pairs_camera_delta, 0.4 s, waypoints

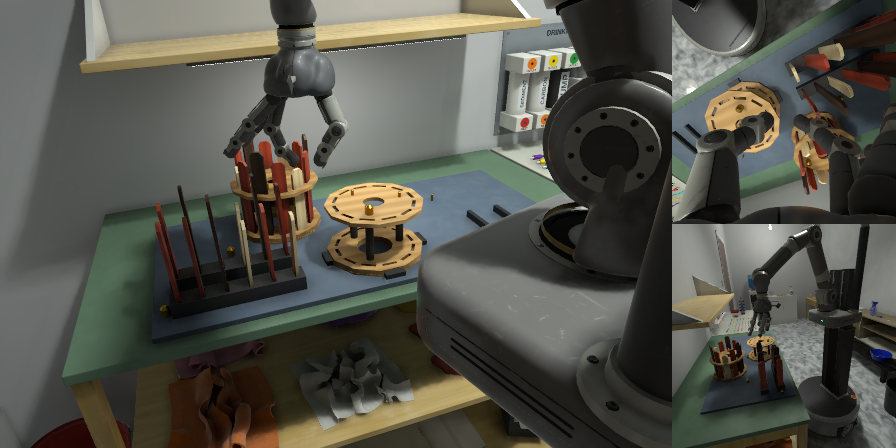R -52 -120 827, 4 89 46, -98 -6 21, 26, tips 0 -26 176, 30 125 157, 0 23 178, -30 125 157. Base. Camera 521, -6 -89 -46

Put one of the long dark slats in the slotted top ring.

position x=-145 y=-9 z=-21 rotation rx=-1.6 ry=-17.6 rz=-8.1 grip=+1 thumb thumb_x=+0 thumb_y=+0 thumb_z=+0 index index_x=+0 index_y=+0 index_z=+1 middle middle_x=+0 middle_y=+0 middle_z=+0 ring ring_x=+0 ring_y=+0 ring_z=+0
